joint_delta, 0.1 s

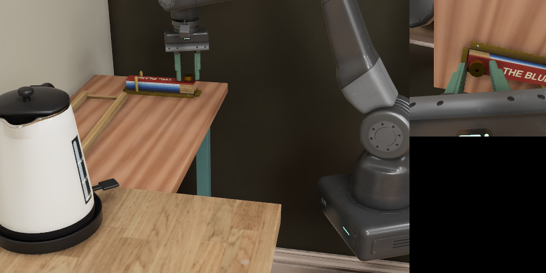R joints 38 34 70 0 76 -119, 445 -378 54, -1 1 -100, 99 -15 -1, 37. Torso joints 308. Camera 743 1129 620, -20 -88 -44, -97 23 -2

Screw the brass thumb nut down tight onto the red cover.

R500499501501498227500
